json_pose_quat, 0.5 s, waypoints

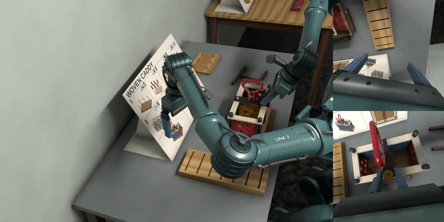R 344 40 125, 48 20 -85, 38 -93 0, 33. L 418 398 214, 0 0 -100, 0 100 0, 110. Base. Camera -171 993 954, 57 -52 -63, -72 -69 -8
{"right": {"position": [0.344, 0.040, 0.125], "rotation": [0.053, -0.945, -0.185, -0.264], "gripper": 0.033}, "left": {"position": [0.418, 0.398, 0.214], "rotation": [0.000, 0.000, -1.000, 0.000], "gripper": 0.110}, "base": [0.000, 0.000, 0.000]}

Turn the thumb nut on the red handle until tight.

{"right": {"rotation": [0.163, -0.772, -0.575, -0.217]}}
